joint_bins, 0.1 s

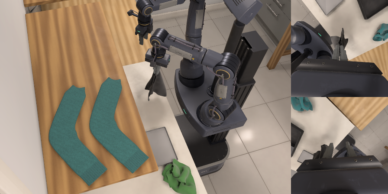R joints -11 -5 0 96 -20 93 56, 338 -268 298, 0 0 -100, -72 -70 0, 40. L joints -62 24 -19 79 -7 93 94, 348 -23 318, 0 0 -100, 77 -64 0, 3. Torso joints 462. Base. Camera 725 866 1466, -20 -54 -82, -95 30 3

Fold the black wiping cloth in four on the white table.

128 128 126 128 127 127 112 105 128 129 128 125 128 130 128 12 128 128 128 128
